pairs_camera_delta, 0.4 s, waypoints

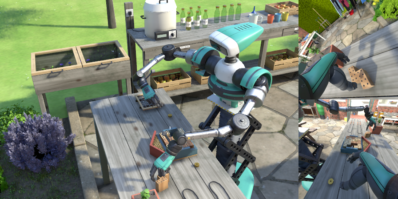R 64 17 2122, 57 66 50, 16 50 -85, 73, tips 15 3 124, 24 90 125, 7 92 125, -10 40 66, -21 40 59. L 59 380 1623, 4 85 52, 83 -31 46, 74, tips 15 -2 124, 24 -91 125, 6 -92 125, -10 -40 66, -21 -39 60. Base. Camera 1263, -4 -85 -52

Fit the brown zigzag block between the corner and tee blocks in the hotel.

R: position x=-1 y=-4 z=+9 rotation rx=+0.3 ry=+4.3 rz=+0.1 grip=+1 thumb thumb_x=+0 thumb_y=+0 thumb_z=+0 index index_x=+0 index_y=+1 index_z=+0 middle middle_x=+0 middle_y=+1 middle_z=+0 ring ring_x=+0 ring_y=+0 ring_z=+0 little little_x=+0 little_y=+0 little_z=+0 | L: position x=+0 y=+0 z=+0 grip=-1 thumb thumb_x=+0 thumb_y=+0 thumb_z=+0 index index_x=+0 index_y=+0 index_z=+0 middle middle_x=+0 middle_y=+0 middle_z=+0 ring ring_x=+0 ring_y=+0 ring_z=-1 little little_x=+0 little_y=+0 little_z=+0 | base forward=+0 left=+0 turn_left=+0.0
